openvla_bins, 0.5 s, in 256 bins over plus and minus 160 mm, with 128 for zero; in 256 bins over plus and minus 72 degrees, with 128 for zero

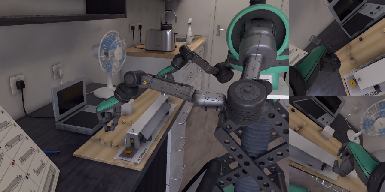R 101 -30 1270, 1 95 32, -94 -10 33, 9, tips 17 30 107, 18 65 108, 6 43 74, -10 40 66, -22 39 59. L -122 113 888, -1 95 32, 94 11 -32, 0, tips 15 -41 124, 16 -66 125, 7 -43 64, -10 -41 57, -22 -41 52. Base. Camera 511, 0 -94 -33

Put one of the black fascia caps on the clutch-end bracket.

128 128 128 128 128 128 23 128 128 128 128 128 128 128 128 128 128 128 128 128 128 128 182 120 133 128 128 128 0 128 128 128 128 128 128 128 127 128 127 126 127 128 127 127 128 128 128
